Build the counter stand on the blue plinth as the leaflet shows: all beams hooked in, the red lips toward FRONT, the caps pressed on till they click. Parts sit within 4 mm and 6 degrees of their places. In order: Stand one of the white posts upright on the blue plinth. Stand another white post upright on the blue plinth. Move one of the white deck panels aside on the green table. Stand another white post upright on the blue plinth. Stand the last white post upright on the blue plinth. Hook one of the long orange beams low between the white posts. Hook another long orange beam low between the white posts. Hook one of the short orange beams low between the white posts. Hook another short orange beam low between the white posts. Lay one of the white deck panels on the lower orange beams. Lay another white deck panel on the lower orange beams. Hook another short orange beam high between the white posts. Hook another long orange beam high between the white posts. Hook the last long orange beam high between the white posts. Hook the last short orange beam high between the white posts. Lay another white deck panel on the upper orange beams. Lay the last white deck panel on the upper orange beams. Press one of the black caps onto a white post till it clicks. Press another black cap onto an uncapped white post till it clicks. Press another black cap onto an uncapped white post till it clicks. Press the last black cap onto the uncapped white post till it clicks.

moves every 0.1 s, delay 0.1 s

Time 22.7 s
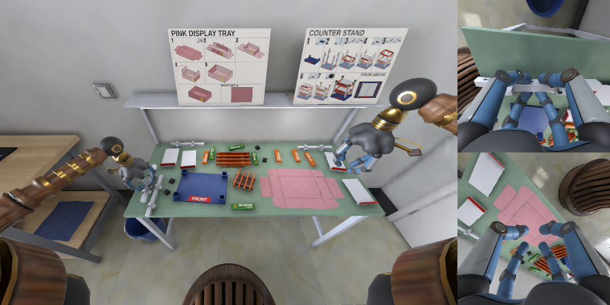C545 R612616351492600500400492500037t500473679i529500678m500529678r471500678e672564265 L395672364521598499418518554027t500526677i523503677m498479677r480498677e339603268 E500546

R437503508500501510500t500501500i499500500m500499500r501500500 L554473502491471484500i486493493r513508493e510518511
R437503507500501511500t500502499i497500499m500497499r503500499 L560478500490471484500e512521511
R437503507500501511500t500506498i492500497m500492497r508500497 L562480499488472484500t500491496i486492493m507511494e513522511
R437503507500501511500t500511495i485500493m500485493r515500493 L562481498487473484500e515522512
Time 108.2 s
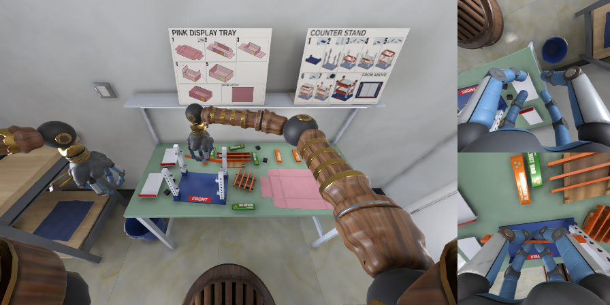C545 R465657392500600500555501416008t500486678i513499677m499514677r487501677e563579354 L372643339500600500410500457047t500533679i533500679m500467679r467500679e336531250 E500546

R502500488t499511493i488508493r514490491
R504501491499498500500
R505501494499496500500
R504501493500494500500t499511494i488509493
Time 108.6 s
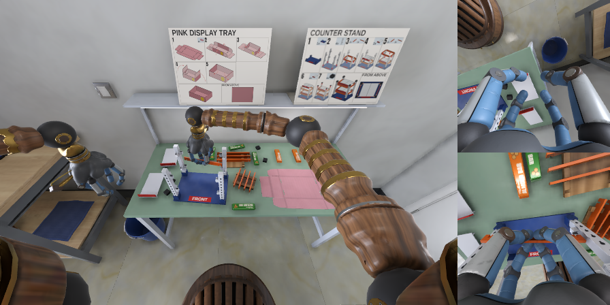C545 R466658388499600500557500418008t500486678i513499677m499514677r487501677e565580354 L372643339500600500410500457047t500533679i533500679m500467679r467500679e336531250 E500546

R502500491500493500500t499511494m507486492
R500500492500493500500t499511494
R500501494500495500500t499511493
R500502496t499511493
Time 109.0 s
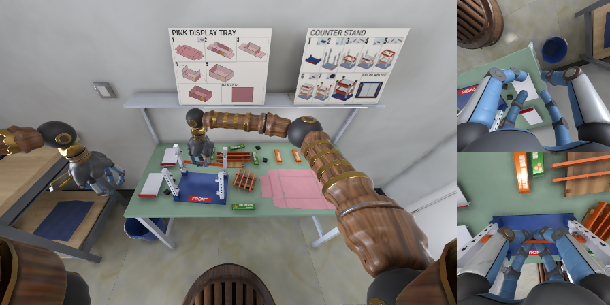C545 R466658385500600500565500424008t500486678i513499677m499514677r487501677e566581354 L372643339500600500410500457047t500533679i533500679m500467679r467500679e336531250 E500546

R500503498500499501500t499511493
R500504499t499511494i488510493
R501506500500500500500t499511494e495501500
R501509500t499511493
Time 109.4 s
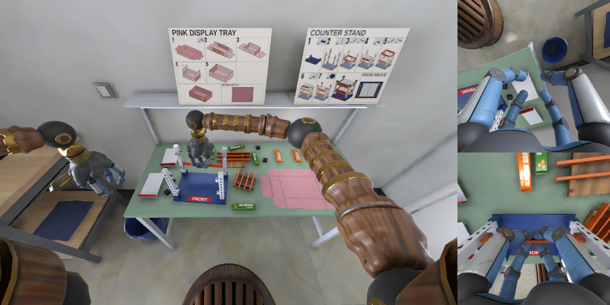C545 R465660384499600500566501425008t500486678i513499677m499514677r487501677e566582354 L372643339500600500410500457047t500533679i533500679m500467679r467500679e336531250 E500546

R500511499t499511493
R501509498t499511493m507486491
Rt499511493
Rt498511494m508486492
